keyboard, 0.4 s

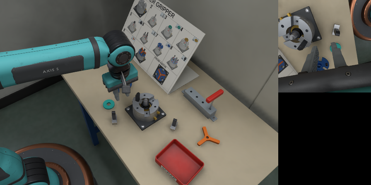R -61 693 531, 0 100 1, -87 1 -49, 30. Camera 840, 0 79 62, 100 0 0

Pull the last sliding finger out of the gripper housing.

> d40 f7 w23 q25
